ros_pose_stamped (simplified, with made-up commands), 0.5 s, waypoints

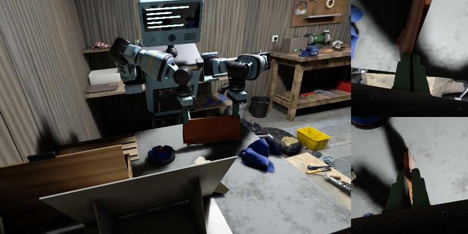R 516 -26 141, 0 0 -100, -100 1 0, 9. L 530 214 140, -2 0 -100, -100 4 2, 2. Base. Camera 1360 -221 558, -90 16 -42, 20 98 -7
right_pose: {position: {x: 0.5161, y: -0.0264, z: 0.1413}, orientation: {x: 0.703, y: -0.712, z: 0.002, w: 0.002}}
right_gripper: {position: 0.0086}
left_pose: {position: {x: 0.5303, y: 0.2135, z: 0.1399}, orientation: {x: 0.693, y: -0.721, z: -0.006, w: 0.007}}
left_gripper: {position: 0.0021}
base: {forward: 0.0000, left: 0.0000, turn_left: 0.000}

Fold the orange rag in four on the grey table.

right_pose: {position: {x: 0.5359, y: -0.0261, z: 0.1847}, orientation: {x: 0.702, y: -0.713, z: -0.001, w: 0.001}}
right_gripper: {position: 0.0048}
left_pose: {position: {x: 0.5504, y: 0.2122, z: 0.1827}, orientation: {x: 0.693, y: -0.721, z: -0.006, w: 0.006}}
left_gripper: {position: 0.0015}
